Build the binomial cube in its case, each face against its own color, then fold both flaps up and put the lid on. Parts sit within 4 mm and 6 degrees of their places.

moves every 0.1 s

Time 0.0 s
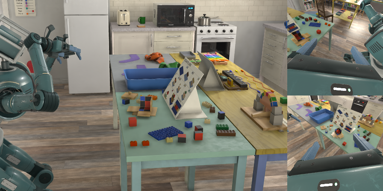C519 R414598679562538569578473444110e403629592 L392632774545537419411509455110e327675824

hold
R500498500 L500497500
R500491500e500491500 L500491500e500491500
R500482500e500482500 L500483500e500482500
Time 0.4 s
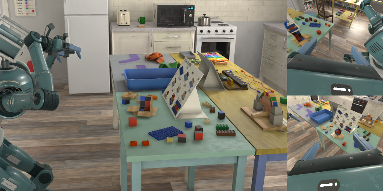C519 R414596679562538569578473444110e403628593 L392629774545537419411509455110e328673824

R500475500e500476501 L500476500e500476500
R500474500e501475502 L500474500e502475501
R500476500e501477501 L500475500e501476501
R500479500e500479500 L500478500e500478500
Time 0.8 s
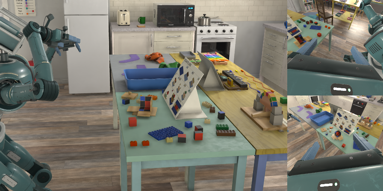C519 R414585679562538569578473444110e403618593 L392619774545537419411509455110e328663824

R500479500e500478500 L500478500e500479500
R500482500e499480498 L500482500e498482499
R500489500e498487497 L500490500e497488499
hold
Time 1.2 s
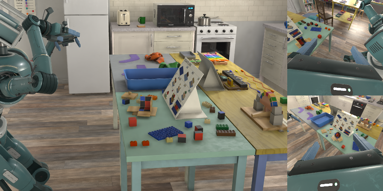C519 R414579679562538568578473444110e403610592 L392613774545537419411509455110e327655824

hold
hold
hold
hold
B504499502
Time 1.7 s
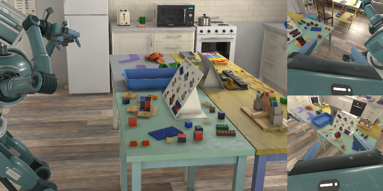C519 R414579679562538569578473444110e402610592 L392613774545537419411509455110e327655824

B515495505
B530491511
B544487516
B554485519
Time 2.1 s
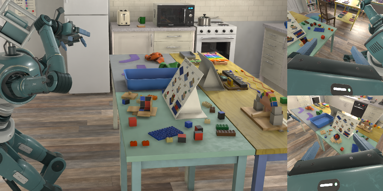C519 R428579683560538571580473447110e416610595 L403613776548537421413509452110e335655824

B558483520
B557484520
B551485519
B541488515
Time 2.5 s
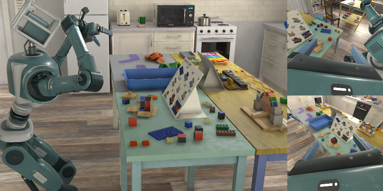C519 R453579689555538574583473451110e446610601 L422613781552537423416509447110e351655825

B528492511
B513497505
hold
hold
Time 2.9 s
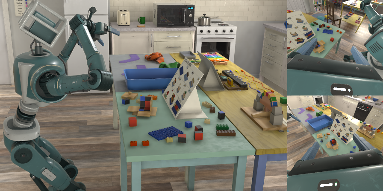C519 R458579691554538575584473452110e456610604 L426613783554537424417509446110e357655826

hold
hold
hold
hold
hold
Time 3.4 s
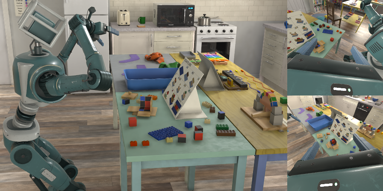C519 R458579691555538575584473452110e455610603 L426613783554537424417509446110e356655826

R503503501500501501500
R510510504499503504500
R520522509498507507500e508507509
R529535514498511511500e511511513
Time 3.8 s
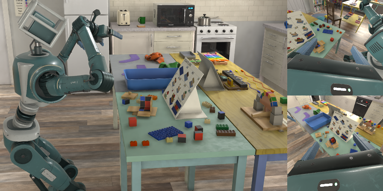C519 R463585694557543570582478447110e457611605 L426613783554537424417509446110e357655826

R536549517497515514500e514517515
R539561517496518515500e515521519
R538573517496520516500e516529521
R533583516496522516500e515535521
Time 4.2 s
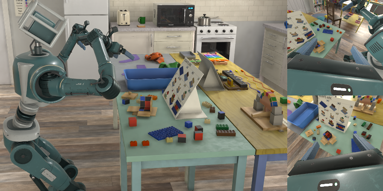C519 R479613701561560552569492428110e463621612 L426613783554537424417509446110e356655826

R525590514496523514500e513537523
R515593511496522512500e509543523
R504591508496521510500e506545523
R494586505497519509500e501544522
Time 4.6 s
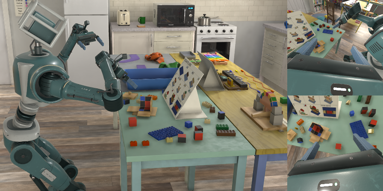C519 R485651705562573528543497410110e467638622 L426613783554537424417509446110e356655826

R486579503499517507500e497542518
R482566502500515505500e495539515
R479556500501512503500e492536513
R481542500501509502500e492529510
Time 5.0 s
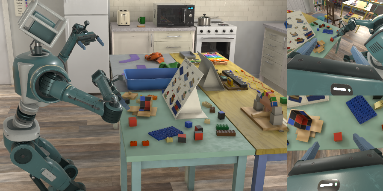C519 R478676706562577516526499404110e465655628 L426613783554537424417509446110e356655826

R484530499501507502500
R489518500
R495509500
R499502500500500500500
